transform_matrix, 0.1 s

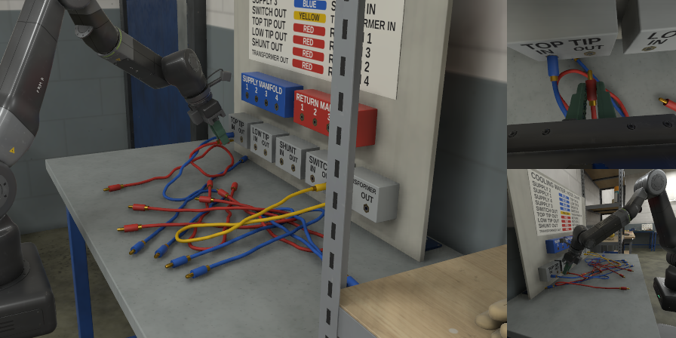R 672 233 88, 48 0 -88, 0 -100 0, 13. Base. Camera 60 -1128 498, 44 84 -31, 89 -46 1
matrix: 0.876 0.003 0.482 0.672 0.001 -1.000 0.005 0.233 0.482 -0.004 -0.876 0.088; gripper: 0.013
base: 0.000 0.000 0.000

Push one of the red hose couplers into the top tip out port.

matrix: 0.876 0.004 0.482 0.671 0.002 -1.000 0.005 0.233 0.482 -0.003 -0.876 0.088; gripper: 0.000
